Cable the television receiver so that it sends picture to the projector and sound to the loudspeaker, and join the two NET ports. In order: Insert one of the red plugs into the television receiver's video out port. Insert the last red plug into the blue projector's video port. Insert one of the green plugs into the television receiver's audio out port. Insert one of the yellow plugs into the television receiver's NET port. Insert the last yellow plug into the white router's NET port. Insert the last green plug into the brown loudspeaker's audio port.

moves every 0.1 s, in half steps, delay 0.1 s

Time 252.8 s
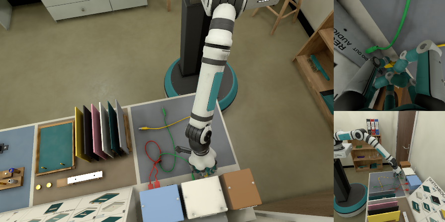C566 R529724279515590460596496526011t500488649i526492608m507513648r493513648l520506593e539604382

R502498501499500502500
R500498500502500494500
R498498499502500494500
hold
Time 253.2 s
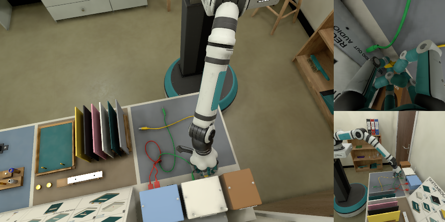C566 R529724279513590459596498526011t500488649i526492608m507513648r493513648l520506593e539604382

hold
hold
R500498500500500494500
R501498498501502488500
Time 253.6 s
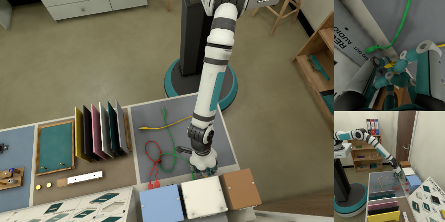C566 R529724278515590460596496526011t500488649i526492608m507513648r493513648l520506593e539605382

R501496498500502492500
R501496496
R503496497496500505500
R504496495495500511500
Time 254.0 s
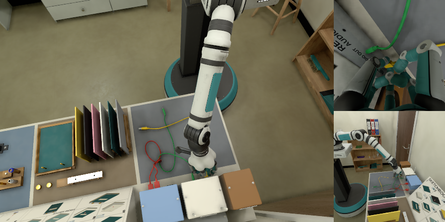C566 R529724278518590460596493526011t500488649i526492608m507513648r494513648l520506593e538606382

R504496495496502513500
R505498497496502513500
R505496497
R503496497
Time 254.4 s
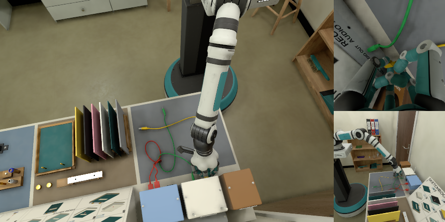C566 R529724277510590457597501525011t500488649i526492608m507513648r494513648l520506593e540604382

R501496496499500496500
R501496496501500490500
hold
R501496496499500498500
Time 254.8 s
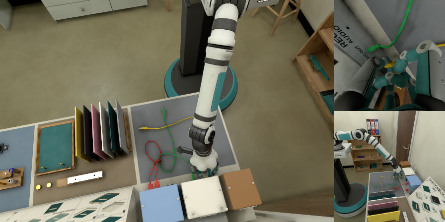C566 R529724277514590458597497525011t500488649i526492608m508513648r494513648l520506593e539605382

hold
hold
R501496496499500496500
R501496496498500491500
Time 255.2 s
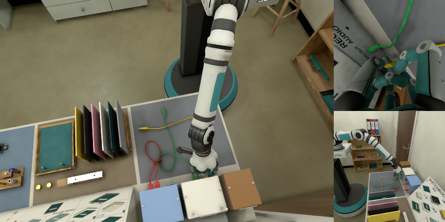C566 R529724277515590458597495525011t500488649i526492608m508512648r494513648l520506593e538606382

R502496494
R504496495496500499500
R504496495495500503500
R506494493496500507500
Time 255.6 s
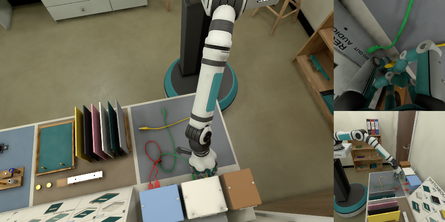C566 R529724277517589457597493524011t500488649i526492608m508512648r495513648l520506593e538606382

R506494493495500509500
R507494491495500509500
R505494491494500507500
hold
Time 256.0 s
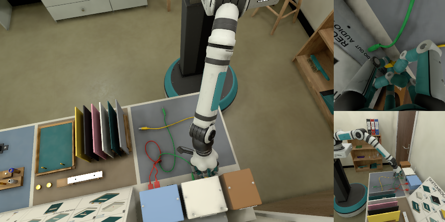C566 R529724277512589455597500524011t500488649i526492608m508512648r495513648l520506593e540605382

R504496493499500498500
R502496492500500494500
hold
R504494493497498497500
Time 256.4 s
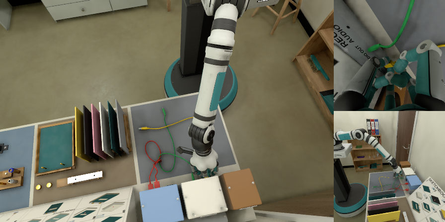C566 R529724277514588455597497524011t500488649i526492608m508512648r495513648l520506593e539605382

hold
hold
R504494493499500498500
R503494490500500494500
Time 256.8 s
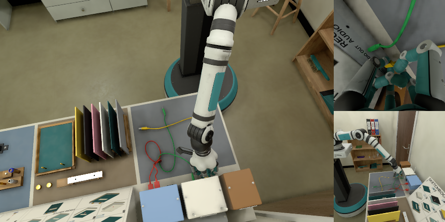C566 R530724276516588455597495525011t500488649i526492608m508513648r495513648l520506593e538606382

hold
R505494491498500501500
R505494491496500507500
R507494491495500509500
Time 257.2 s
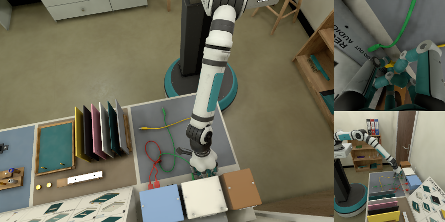C566 R530724276516588455597495524011t500488649i526492608m508513648r495513648l520506593e538606382

R507494491494500507500
R505494489
R505494489498498499500
R503494488499498496500
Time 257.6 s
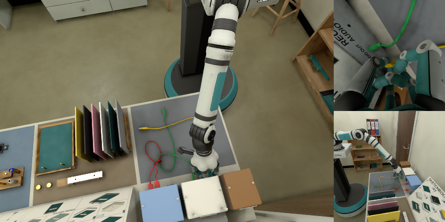C566 R530724276513588454597498525011t500488649i526492608m508513648r495513648l520506593e539606382

hold
hold
R501496496
R499498502
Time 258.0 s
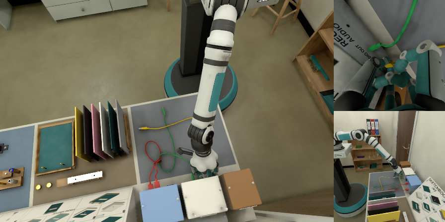C566 R530724276515588455597496525011t500488649i526492608m508513648r495513648l520506593e539606382

R499498504
R498498506
hold
hold
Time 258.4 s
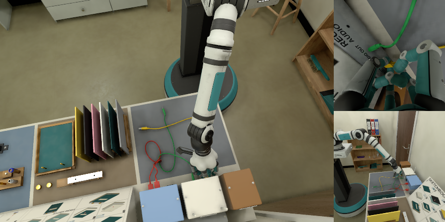C566 R530724276515588454597497525011t500489648i526492608m507513648r494513648l520506593e538605382

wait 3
R498498506
hold
hold
Rt500504496m502502500r498502500
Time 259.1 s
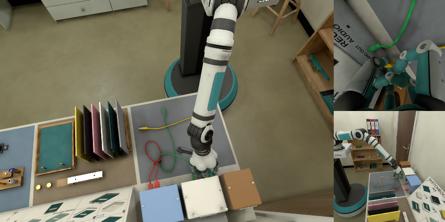C566 R529724276515587454597497525011t500489648i526492608m507513648r493513648l520506593e538605382

Rt500490499m503504500r497504500
Rm504504500r497504500
Rt500490499
Rt500490500m501500500r499500500
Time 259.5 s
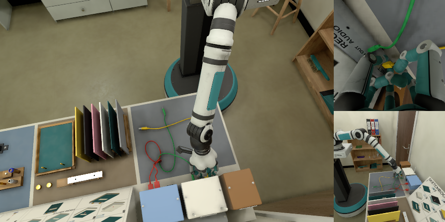C566 R529724277515587454597497525024t500479647i526492608m510517648r490517648l520506593e538604382

Rt500496500m501499499r499499499
Rt500499500r499499499
Rt500503500m501499499r499499499
Rr499500499
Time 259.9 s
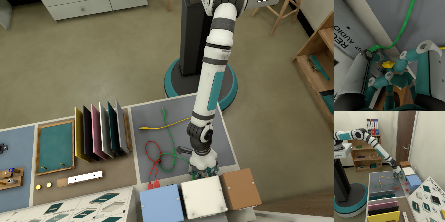C566 R529724277515587454597497525026t500476647i526492608m511516647r489516648l520506593e538604382

hold
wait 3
R502498501m501501500r499500500
hold
hold
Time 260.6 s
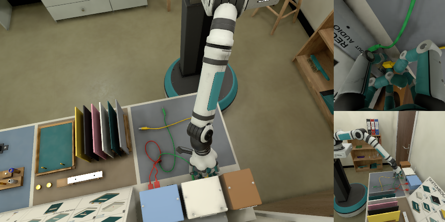C566 R529724277515587454597497525026t500477647i526492608m512517647r488516647l520506593e538605382

hold
R497478520
R491456539
R485440556500504500500
R479444567502508499500
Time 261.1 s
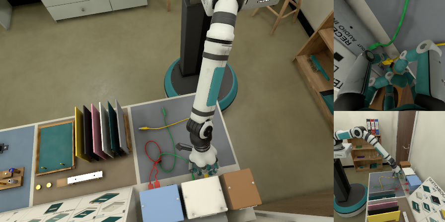C566 R528720280515587454597497525026t500477647i526492608m512517647r488516647l520506593e538598384

R471464558502520499500
R462490541504530499500
R458504532505534497500
R457506529505536497500
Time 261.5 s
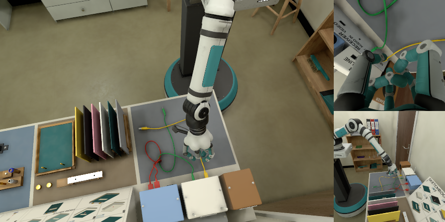C566 R520713293508588454600495507026t500477647i526492608m512517647r488516647l520506593e536584391

R457504529505536497500
R456504531505536497500
R456504531505536497500
R459504530505536497500
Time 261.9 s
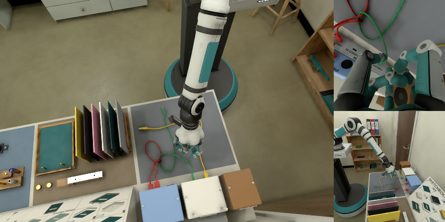C566 R512714298499590456598493483026t500477647i526492608m512517647r488516647l520506593e534583392

R457504529504536499500
R457504529504538499500
R457504529505538497500
R457504529505536497500
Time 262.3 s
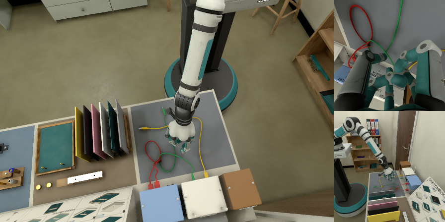C566 R500716305487591461588492453026t500477647i526492608m512517647r488516647l520506593e531582393

R457504529505536497500
R457504529505538497500
R457504529505538497500
R457504529505536497500
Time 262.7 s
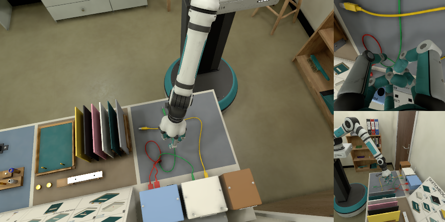C566 R490717312480593470571493430026t500477647i526492608m512517647r488516647l520506593e528583394

R455502529505536497500
R455502529505536497500
R457504529505536497500
R457504528504536499500
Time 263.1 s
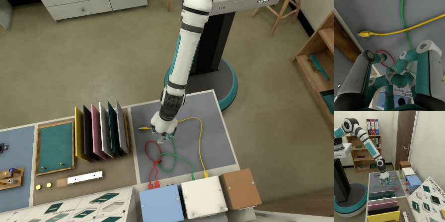C566 R480718318475595479549494413026t500477647i526492608m512517647r488516647l520506593e525585395

R457504528504536499500
R457504528505536497500
R459504528505534497500
R462502525504532499500
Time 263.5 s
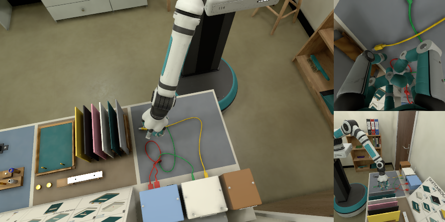C566 R471720324473596489527497404026t500477647i526492608m512517647r488516647l520506593e521587395

R469502521504526499500
R479502517502518499500
R491498510
R499498504500502500500
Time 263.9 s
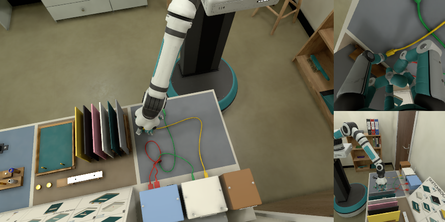C566 R464721329473596498506499400026t500477647i526492608m512517647r488516647l520506593e518591395

hold
hold
R505518504501500502500
R509540505501500504500
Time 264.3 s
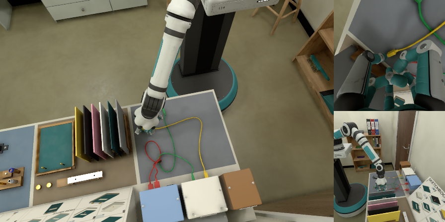C566 R464721329473596498506499400026t500477647i526492608m512517647r488516647l520506593e518592394

R507544504
R503532503499500502500
R501518502
hold
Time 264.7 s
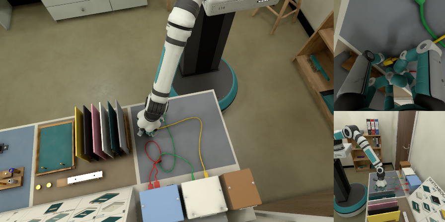C566 R465730329471596498506500400025t500477647i526492608m511516646r488516647l520506593e518597393

Rm502501501
Rm504502501
Rm505503502
R501502504m507504503
R501504502m508505503
Rm509505504
hold
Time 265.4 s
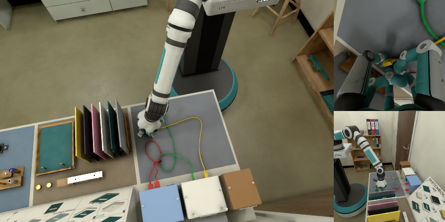C566 R465730329471596498506500400025t500477647i526492608m511515646r488516647l520506593e518597393

hold
Rt500509500m502501503r503495500
Rm497495500
Rt500511499r504495500
R500504506t500514495r504494499
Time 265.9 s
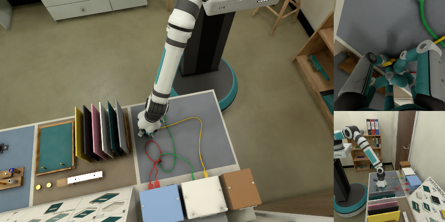C566 R465730329471596498506500400015t500485647i526492608m509512645r490513647l520506593e518597392

Rt500515494m499498500r505494498
Rt500515493m499497500r505493497
Rt500516492r506491495
Rt500516491
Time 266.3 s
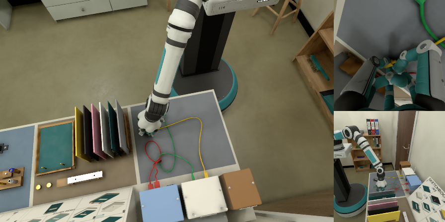C566 R465730329471596498506500400010t500490647i526492608m508512646r492513648l520506593e518597393

Rm499496499r505490495
Rr504490495
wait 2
R499484502
R499466502
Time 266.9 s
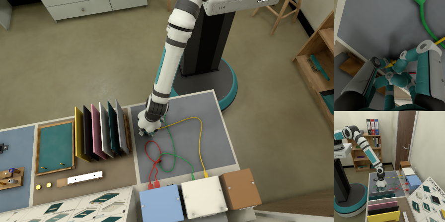C566 R465730329471596498506500400010t500491647i526492608m508513647r492513648l520506593e518596393

R501456502
R501458502
R501474502m499495498
hold
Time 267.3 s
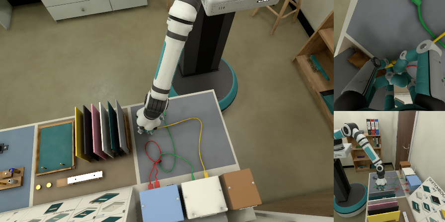C566 R465722329471596498506500400011t500492647i526492608m508514647r492514649l520506593e519591394

R501498502
Rt500513492
R502496501
R509496496505494505500
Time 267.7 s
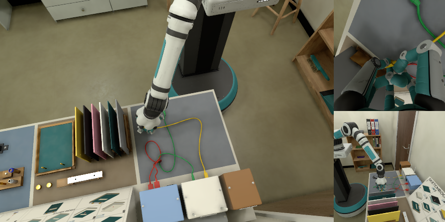C566 R465722329471596498506500400011t500492647i526492608m508515647r492514649l520506593e519591395

R517494490508488510500
R525494484510482515500
R533494480513478520500
R535494479515478521500
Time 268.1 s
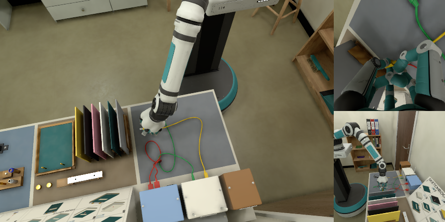C566 R470721325460592501518509402011t500492647i526492608m508515647r492514649l520506593e525592391

R535492479517478521500
R533492478516476523500
R534492476514476523500
R535492479515476521500
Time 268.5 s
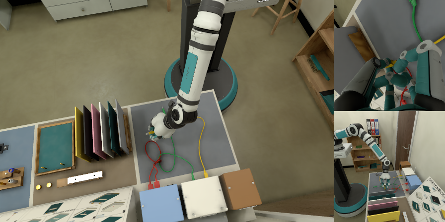C566 R477719320445583504532525409011t500492647i526492608m508515647r492514649l520506593e533594387

R534494480515476521500
R533494480515476521500
R533494478515476521500
R535494479514476523500
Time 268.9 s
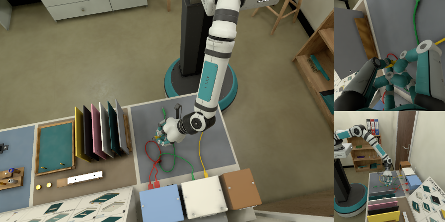C566 R483718316434575502542540418011t500492647i526492608m508515647r492514649l520506593e539597384

R535492479514476523500
R533494480515478521500
R533494480515478521500
R533494480515476521500
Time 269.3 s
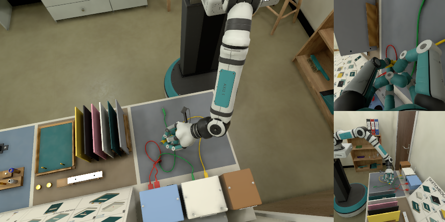C566 R490717311422563497548556432011t500492647i526492608m508515647r492514649l520506593e547601382

R533494480517476521500
R533494480515476521500
R532494482515476521500
R532494482514476523500
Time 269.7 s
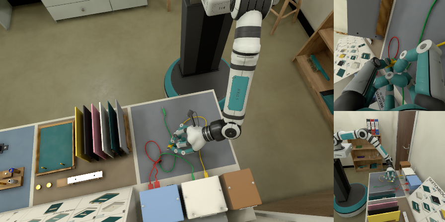C566 R498715305414549487548573451011t500492647i526492608m508515647r492514649l520506593e555607380

R531494479514476523500
R531494479515476521500
R531492479515476521500
R533494480515476521500
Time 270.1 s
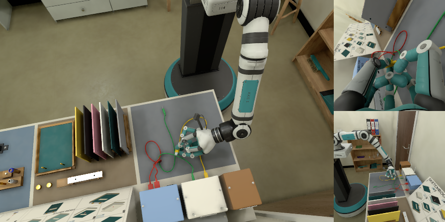C566 R505713300410536476542585469011t500492647i526492608m508515647r492514649l520506593e560611379

R530494481515476521500
R531494479515476521500
R530494481515476521500
R530494481515476521500
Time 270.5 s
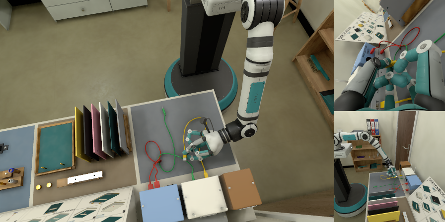C566 R512712295411525463532594487011t500492647i526492608m508515647r492514649l520506593e564614379

R530494481515476521500
R528494481515476521500
R529494479515476521500
R528494473514480518500
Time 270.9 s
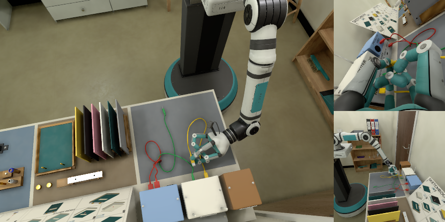C566 R518711290415517451519598501011t500492647i526492608m508515647r492514649l520506593e566616379

R524494465510484515500
R515496461506490508500
R508498465501496502500
R503498480
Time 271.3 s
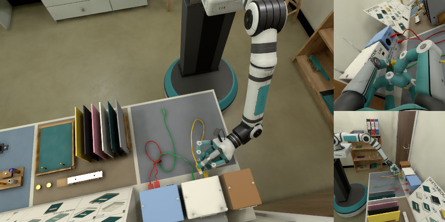C566 R524710281418513444509599509011t500492647i526492608m508515647r492514649l520506593e568621378

R502498494
hold
hold
hold
hold
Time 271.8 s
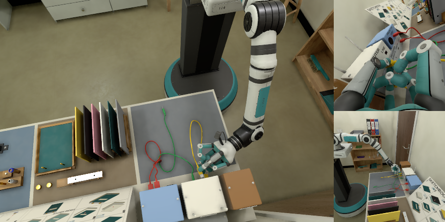C566 R524710280418513444509599509011t500492647i526492608m508515647r492514649l520506593e568622378

R498498501
hold
R497500503
hold
R498498501
hold
R500496500
R502496494501502498500
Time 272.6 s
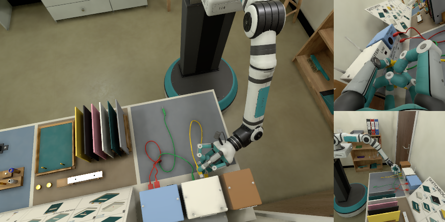C566 R524710280418513444509599509011t500492647i526492608m508515647r492514649l520506593e568622378

R502494492
R499496496
R499498498
R499496498
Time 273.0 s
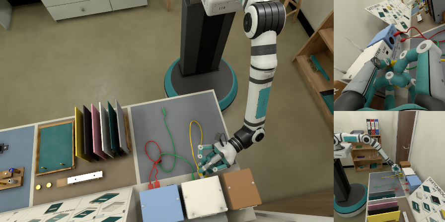C566 R524710278418514444510599509011t500492647i526492608m508515647r492514649l520506593e568623378

R500496500
R502496501
R502498501
hold
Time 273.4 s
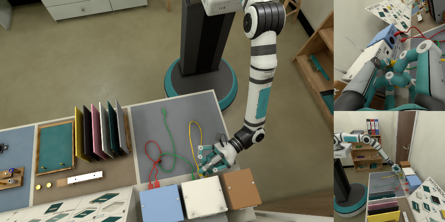C566 R524710278418514444510599509011t500492647i526492608m508515648r493514649l520506593e568623378

R499500502
R498500501
R496498501501500498500
R496496501502500492500
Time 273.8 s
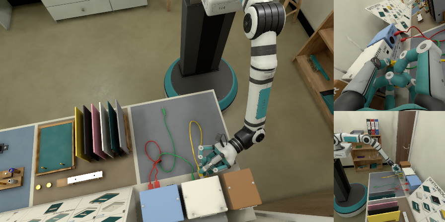C566 R524710278418514444510599509011t500492647i526492608m508515648r492514649l520506593e568623378

R498496501
R499496502499500502500
R501500502497500510500
R502500501496500513500
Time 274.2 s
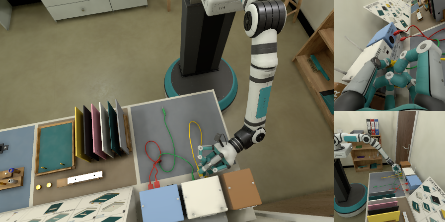C566 R524710278418515444511599510011t500492646i526492608m508515648r493514649l520506593e568623378

hold
R500498500501500496500
R498496499502500492500
R498498499
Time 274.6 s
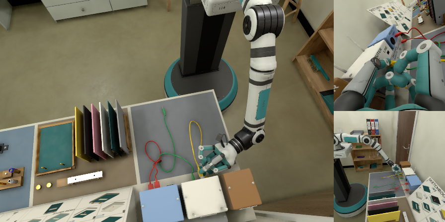C566 R524710278418513445509599509011t500493646i526492608m508515648r493514649l520506593e568624378

hold
R498498499
hold
hold
